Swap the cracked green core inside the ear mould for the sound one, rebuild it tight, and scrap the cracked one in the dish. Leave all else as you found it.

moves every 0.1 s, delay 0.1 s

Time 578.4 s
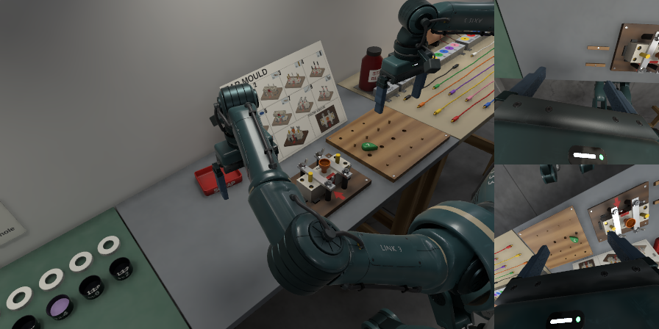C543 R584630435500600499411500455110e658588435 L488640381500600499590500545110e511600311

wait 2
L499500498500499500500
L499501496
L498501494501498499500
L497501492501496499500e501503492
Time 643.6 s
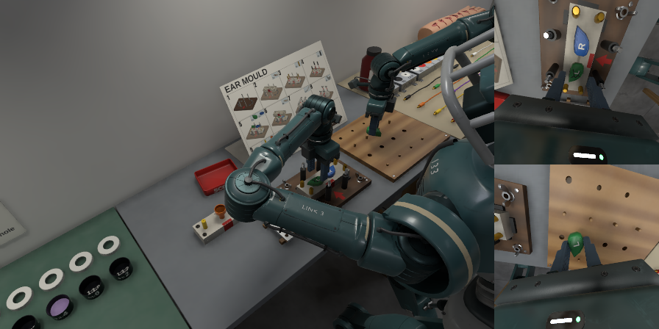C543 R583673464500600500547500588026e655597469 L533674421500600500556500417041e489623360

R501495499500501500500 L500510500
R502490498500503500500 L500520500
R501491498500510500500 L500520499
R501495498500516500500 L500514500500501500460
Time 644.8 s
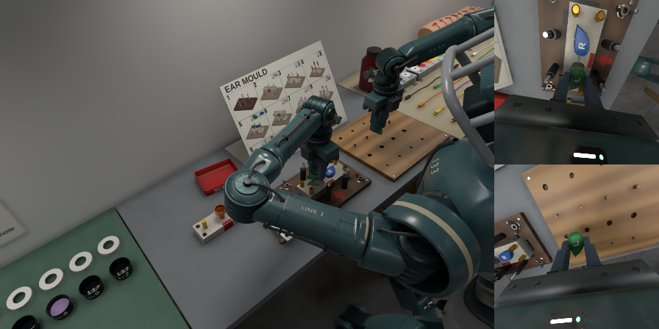C543 R585669461500600500588500547026e658594467 L532671421500600501555501417026e489621359

R502498497500519500500e503501500 L466481496501500501500
R502498497500519500500 L452493493502500502500
R502498497500519500500 L446499493
R502498497500519500500 L445500493501500502500
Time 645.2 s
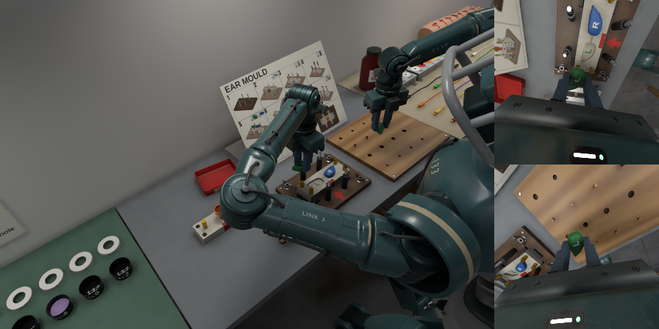C543 R587668460500600500598500520026e659593467 L517664419498600502555503417026e486621348

R503498497500520500500 L445499494502500502500
R502498497500520500500 L445500497502500502500
R502497496500519500500e504504503 L445501503502499502500e499502491
R502498497500519500500e505507505 L446503510502499503500e500500501
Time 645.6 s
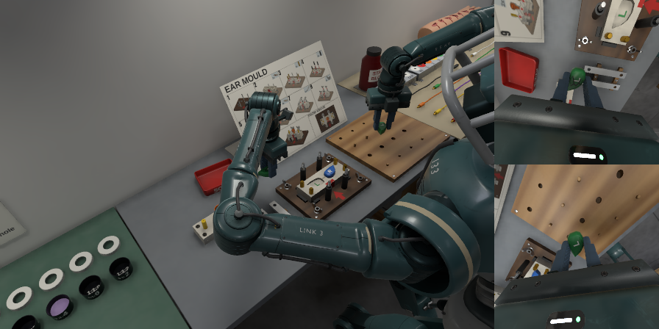C543 R587667458500600501600500494026e659592465 L496664417497600504555505417026e485624342

R503499498499519501500 L450505519502500503500e501502512
R502498497500519501500 L452507526502500503500e503502522
R502497497500519500500 L455509532502500503500
R503498497500519500500 L458511535502500503500
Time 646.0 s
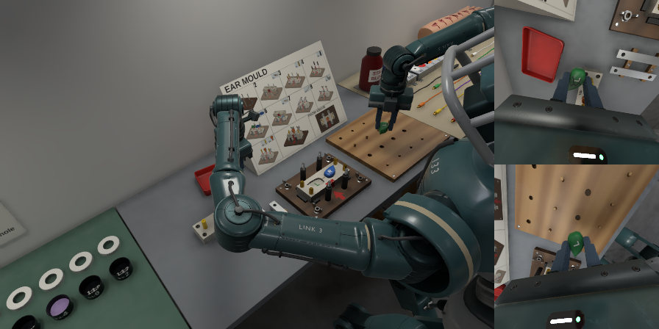C543 R588666457500600501593501463026e661592465 L472666425494600507556509417026e486625350

R502498498500517500500e502499499 L464519533502500502500
R502498498500514500500e502505503 L470528529503500502500
R501499498499508500500 L481531519
L493527509501500502500
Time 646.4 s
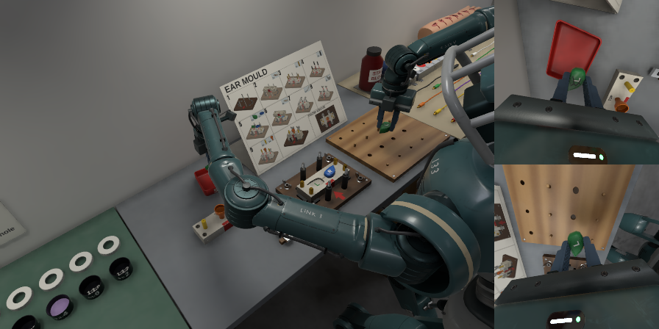C543 R589665456500600500582500443026e662593466 L457675437492599509555512417026e489630363

L499515503
L501506501
L501500501
hold
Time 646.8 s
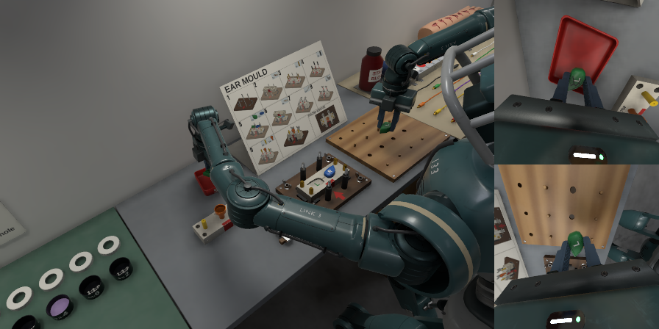C543 R589665456500600500582500442026e662593466 L456681438490599510555513417026e489632363

hold
hold
L501511501
L501520501
L500522500
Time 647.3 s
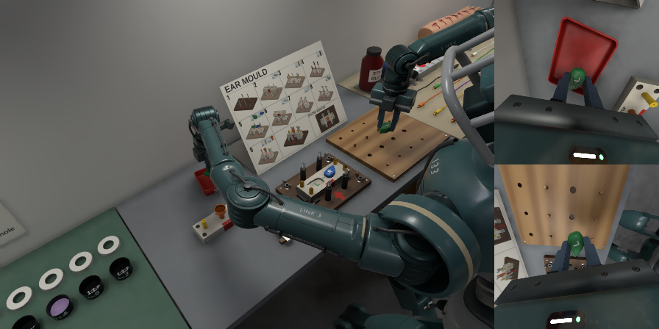C543 R590665456500600500582500442026e662593466 L456684439490599510555513417026e489634363

L500515500
L500510500
L500506500501500500510
hold
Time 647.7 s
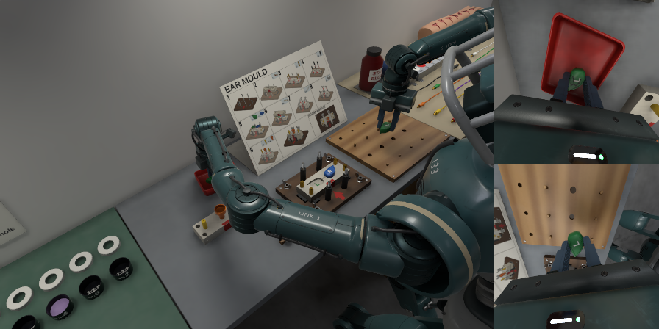C543 R589665456500600500582500443026e662593466 L456690439490599510555514417026e489636363

L500502500500500500500
hold
R498500499 L500498500
R490500494500501500500 L500487499e500491500
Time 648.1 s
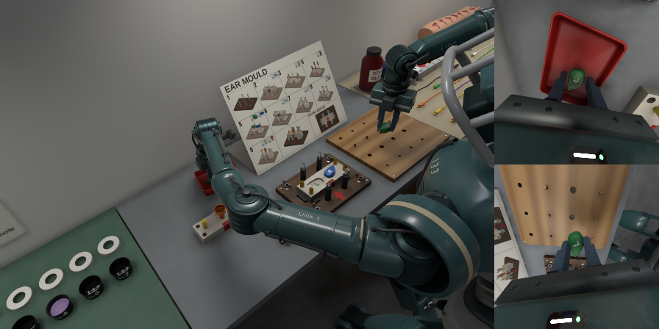C543 R589665456500600500582500443026e662593466 L456690439490599510555514418036e488636363

R480500488 L501474498e500485497
R468500481 L503463490499500499500e498482492
R458500476 L505461479498499498538e496482481
R453500473501501500500 L507472463498498497500
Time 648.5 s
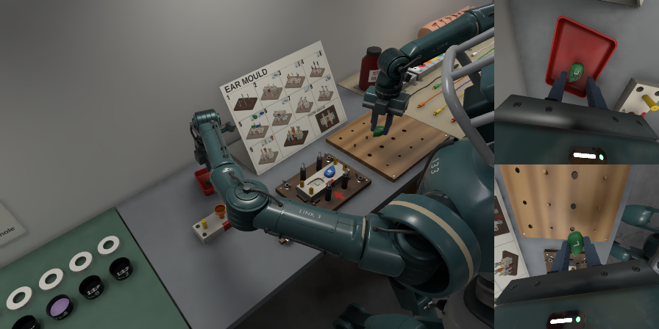C543 R582665451500600500581500442026e653590465 L457681437491599510555513417036e488631361

R453500472 L509488449496498496500
R452499471500501501500 L510496442495498496500
R453500472 L512498442496498496500
R454500473500501501500 L511499448496498496500e497502455
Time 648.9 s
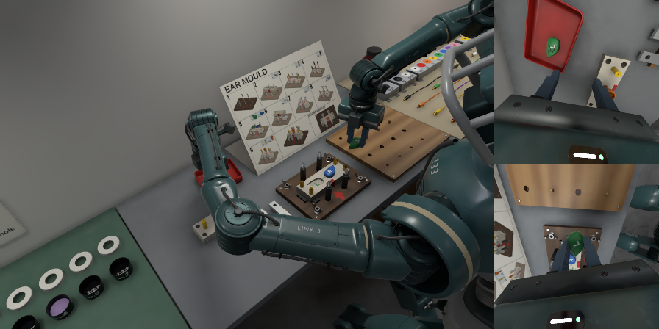C543 R559665437501600500580500441026e625588457 L461673415495600504558506419071e484629338

R453500473 L509502455496498496500e500501462
R454500474 L505508473
R457501475500501501500 L502512489
R469505482500505501500 L501509497499500499500
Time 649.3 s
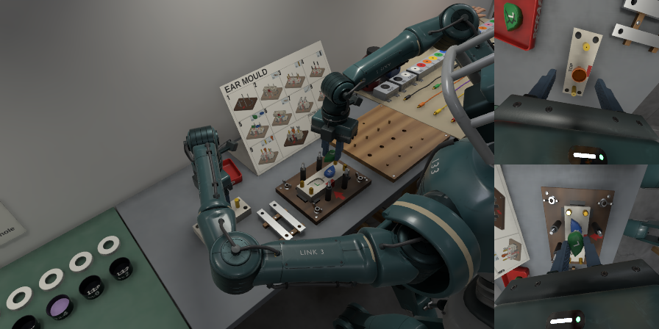C543 R542665427501600500580500440026e611591450 L464674400499600501560501420074e484630327

R483511490500510501500
R494516497500514501500
R499520500500517500500
R500520501500517500500
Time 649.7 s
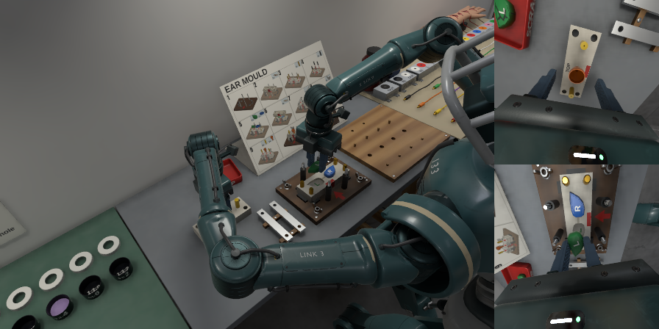C543 R533670421500600500569500428026e601594443 L465676399500600500560500420074e484630326

R500517501500515500500
R500510500500509500500
hold
hold
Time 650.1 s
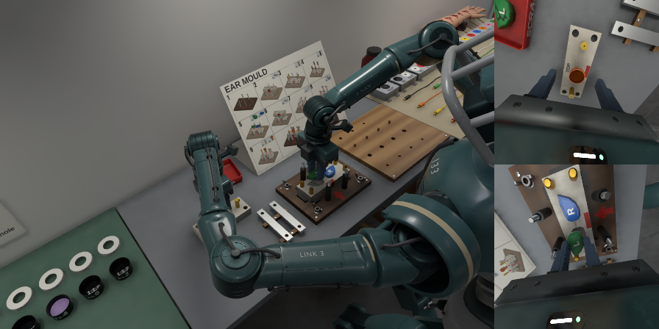C543 R533676422500600500556500417026e600595443 L465676399500600500560500420074e484630326

hold
R501504498500506501500 L500510500
R502509496500512501500e498493489 L500520500
R502508497500510500500e498493488 L500527500
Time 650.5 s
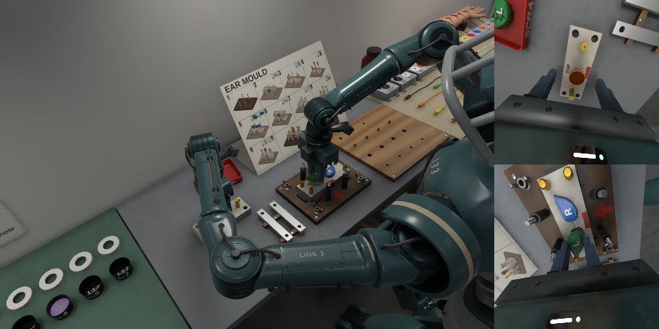C543 R533678421500600500550500414026e600595442 L465679399500600500560500420074e484631326

R500504499 L500528500
R500504500 L500526500
R500505500 L500521500500500500460
R500506500 L500512500500500500460
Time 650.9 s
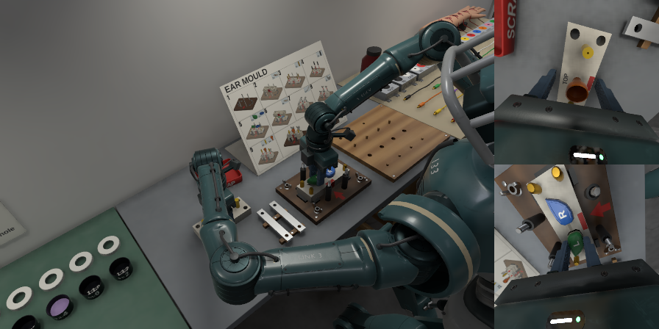C543 R533680420500600500545500411026e599594439 L465691399500600500560500420074e484635326

R500506500 L500504500500500500460
R500504500 L500500501500500500460
L500500500500500500460
L500500500501500500490
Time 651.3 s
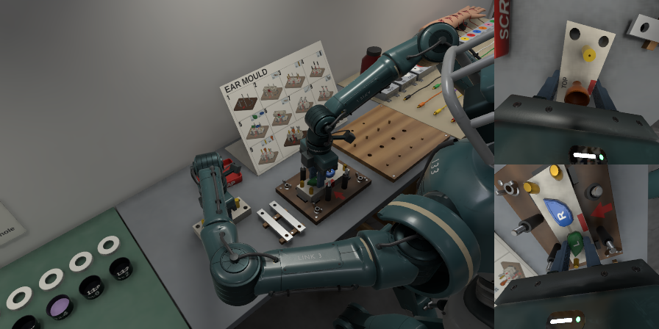C543 R533682420500600500545500411026e599594439 L465692399500600500560500420058e483636326

L500500500500500500490
L500500500500500500490
hold
hold
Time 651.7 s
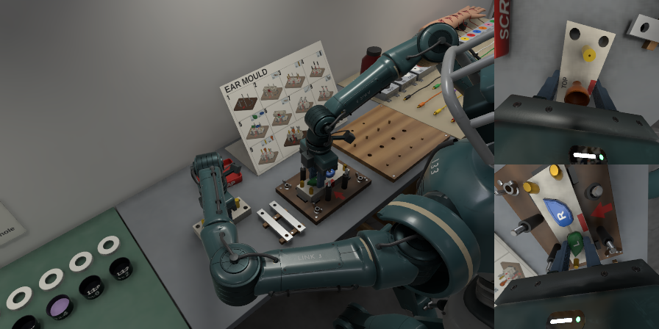C543 R533682420500600500545500411026e599594440 L465692399500600500560500420058e484636326

hold
R500500500500500500512
hold
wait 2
R500496500500501500500 L500497500
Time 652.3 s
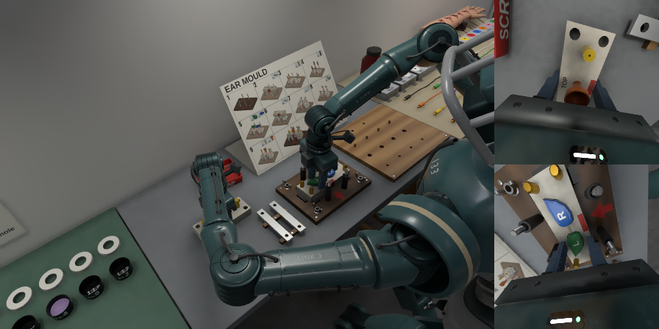C543 R533682420500600500545500411038e599594440 L465692399500600500560500420058e484636326

R500488500500502500500e503492496 L500491500
R500482500500506500500e505484486 L500480500
R501480500500512500500e504476472 L500469500
R501479500500517500500e504475463 L502462501
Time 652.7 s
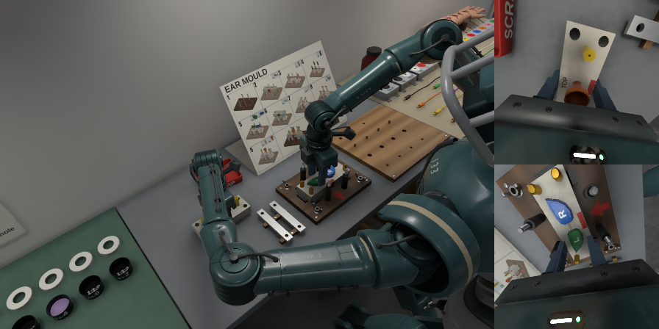C543 R533677420500600500539500408038e600588433 L465687399500600500560500420058e484634326

R500479500500519500500e504478461 L507459503
R501480500500519500500e503482461 L514463505
R501484501500516501500e503487468 L522468508
R501491500500509501500e502494481 L520478507
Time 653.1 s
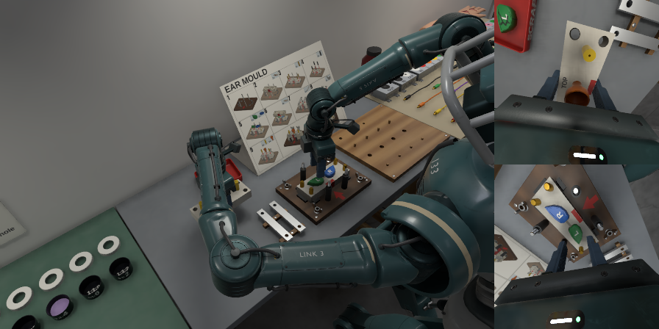C543 R534668421500600500513500401038e602580418 L469672401500600500560500420058e484629328

Re500499494 L510489504
R500500500
L500499500
hold
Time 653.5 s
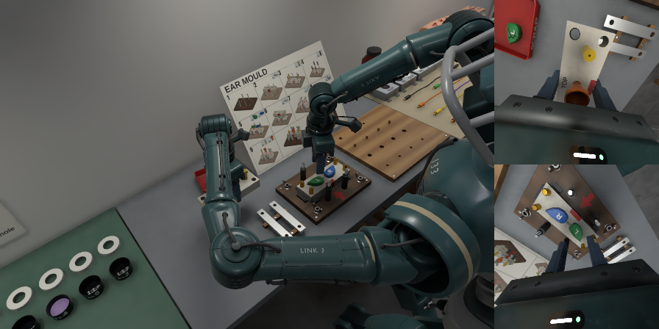C543 R534667421500600500508500400038e602580416 L473667402500600500560500420058e484628329

R505499502500497500500
R512497504500491499500e511495514
R519494507500485499500e517492521 L503499501
R523494510499482500500 L508498503
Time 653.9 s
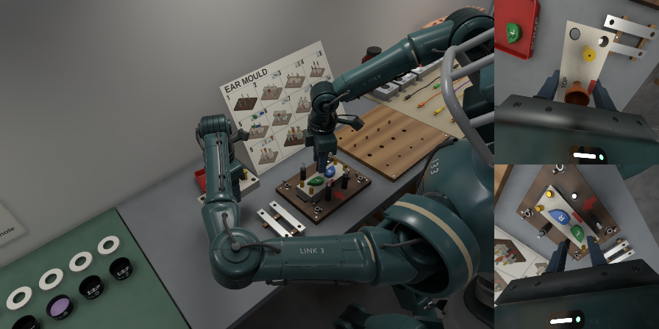C543 R537666422500600500517500401038e606578421 L473668402500600500560500420058e484628329

R525494510499482500500 L517498506
R526494511500482500500 L527498509
R531494514500484499500 L534498511e501493509
R540495520500487499500 L536497512
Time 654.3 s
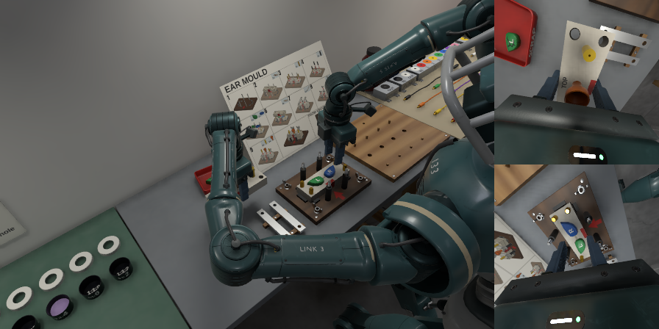C543 R548664427500600500542500409038e617574429 L481667405500600500560500420058e484626331

R547496525500488500500 L537497513500501499500
R549496526500488500500e548496531 L537497513
R550496527500488499500e553506543 L537498513
R549496527500488499500e556516546 L537497513
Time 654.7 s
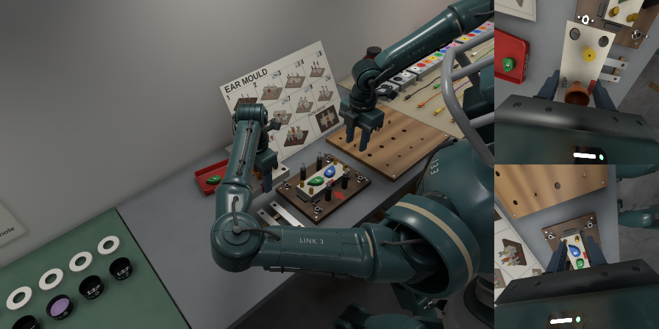C543 R567662437500600500558500419038e637572442 L497667411500600500559500420058e484624338

R550496527500488499500e561524544 L538497513
R550496527500488499500e562532540 L537497513
R550496528500488499500e562540535 L537497513
R551496528500488499500e562546529 L537498513
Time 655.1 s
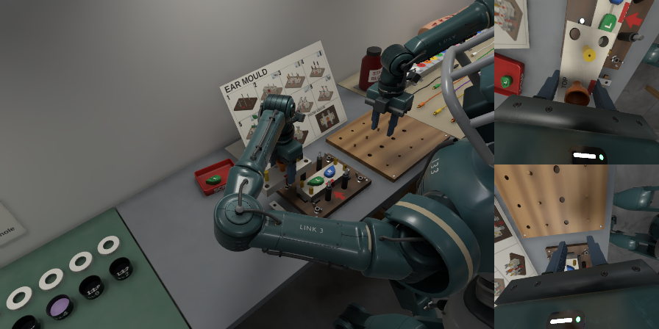C543 R588660449500600499572500431038e664586459 L513666416500600500560500420058e486622348

R545497525500490499500e553546521 L537498512
R536497520500492499500e540535510 L537498512
R523498512500495499500 L536498512
R510498505 L534497512
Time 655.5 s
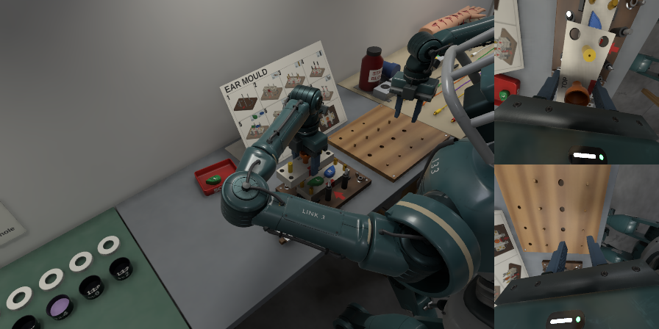C543 R606658459500600499581500442038e681601465 L528666422500600500560501420058e490619359

L527503509
L516512506500500499500
L507519502
L503521501
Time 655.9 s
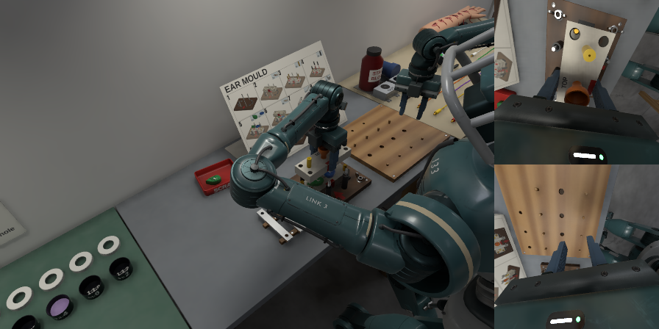C543 R607658460500600499582499442038e682601465 L538669426500600500560500420058e492621366

L501518500
L500513500
L499509500
L500507500
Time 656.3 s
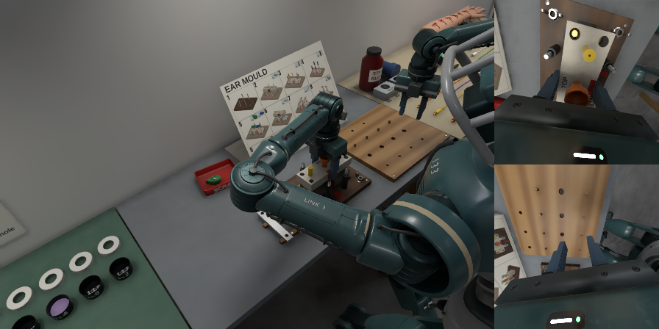C543 R607658460500600499582499442038e682601465 L539677426500600500559500420058e491624366

L500505500
hold
hold
hold
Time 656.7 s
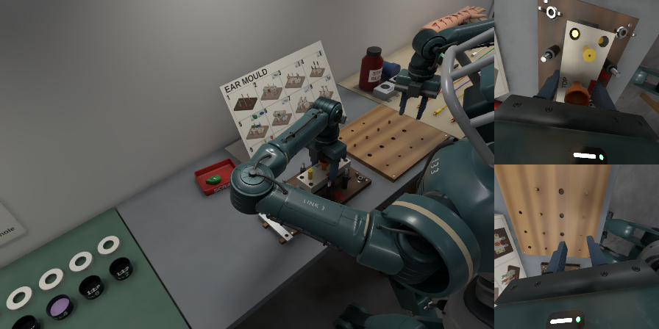C543 R607658460500600499582499442038e682601465 L538679426500600500559500420058e491625366

L500502499
L500506500
L500506500
L500505500500500500512
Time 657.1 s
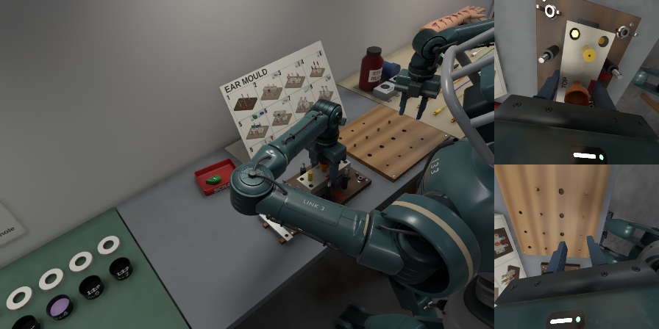C543 R607658460500600499582499442038e682601465 L538681426501600500559500420058e491626366

hold
hold
hold
L500498500
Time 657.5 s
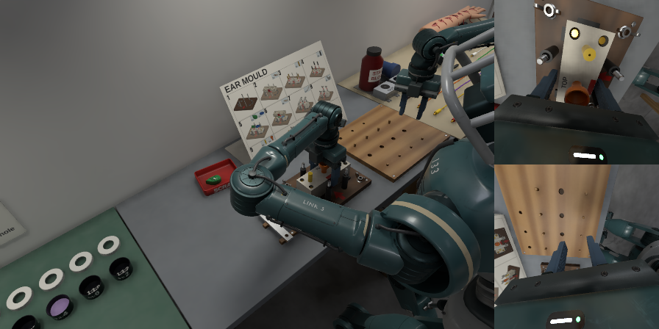C543 R607658460500600499582499442038e682601465 L538682426500600500559500420070e491626366

L500488500500498500500
L500476500500496500500e503485499
L500466499500494500500e504479498
R500500500 L498462498499492500460
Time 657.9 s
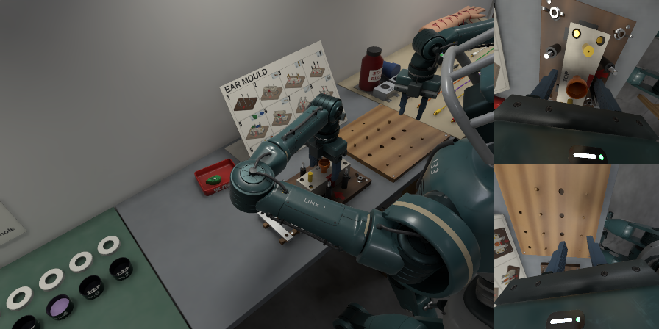C543 R607658460500600499582499442038e682601465 L538672425500600501564500423070e492621366

L495473493499489500500
L491488487500485500500
L488498483500482500500
L486500482500481500500
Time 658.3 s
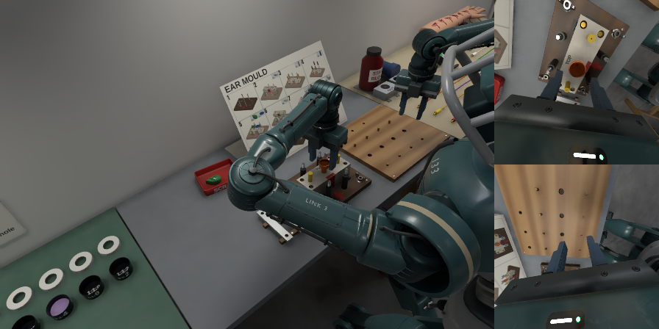C543 R607658460500600499582499442038e682601465 L535665421500600501578500438042e490618360

L486501482499481500500
L487501482499481500500
L487501482499481500500
L487500482500481500500e495499476
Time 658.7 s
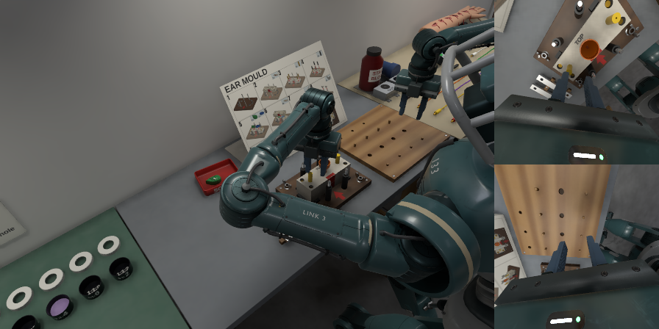C543 R607658460500600499582499442038e682601465 L529665413500600500593500463030e487618350

L487500482500481500500e496498476
L487500482500481500500
L486501482499482500500
L486501482499481500500
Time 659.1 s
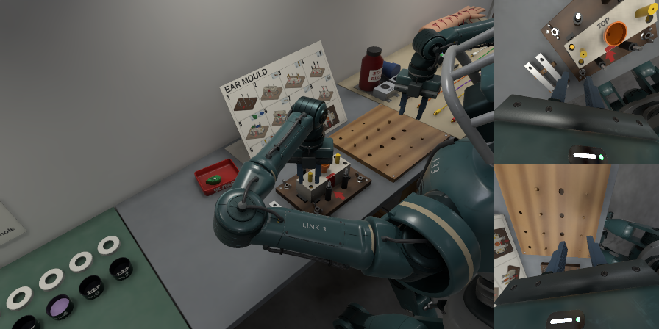C543 R607658460500600499582499442038e682600465 L524666405500600500599500490030e486619340

L487501483500481500500
L488503484500482500500
L489505486499482500500
L490507487499481500500
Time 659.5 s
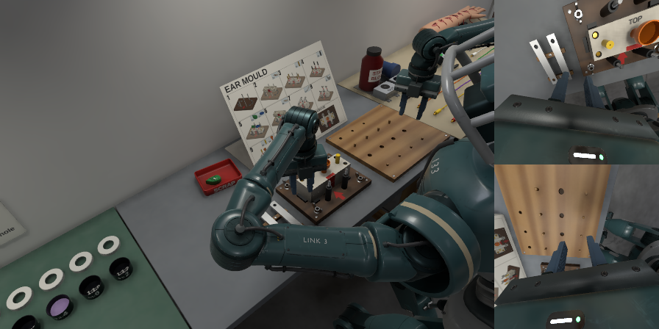C543 R607658460500600499582499442038e682600465 L519667398500600500598500518030e485621331

L491509488500481500500
L492512489500482500500
L493519490499482500500
L494524492499482500500e500506488
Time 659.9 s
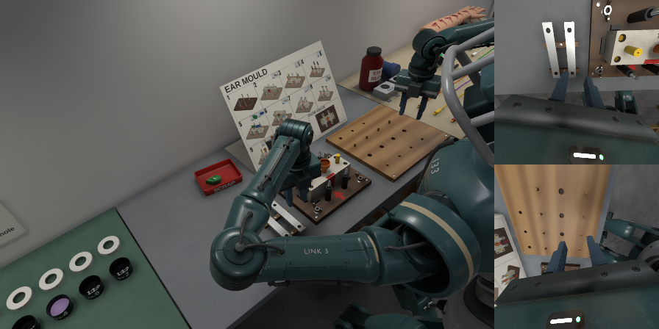C543 R607658460500600499582499442038e682600465 L515671394500600500591500541030e485623326

L496526495500484500500
L498522498500487500500
L500514499500493500500
hold
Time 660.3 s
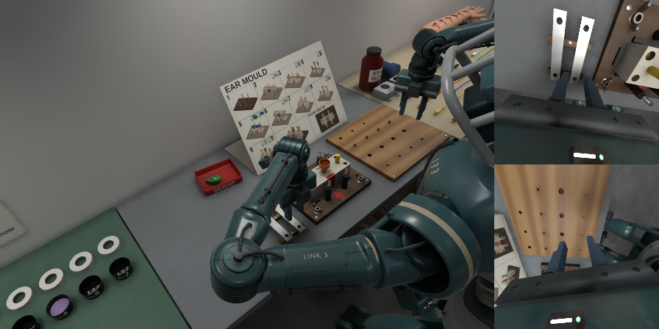C543 R607658460500600499582499442038e682601465 L514681392500600500580500560030e485627322

hold
L500500500500500500500
L500502501
L500511501
L500520501
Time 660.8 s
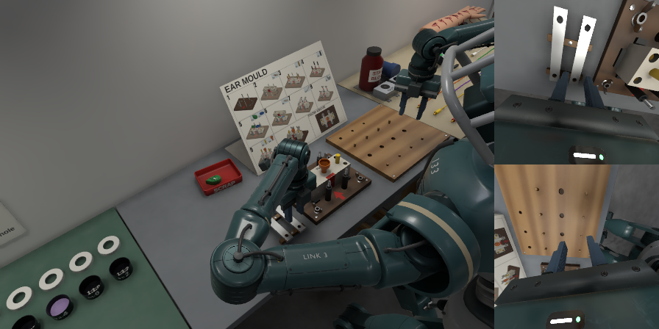C543 R607658460500600499582499442038e682601465 L514682392500600500580500560030e485627323

L500521500
L500515500
L500508500500499500500
hold
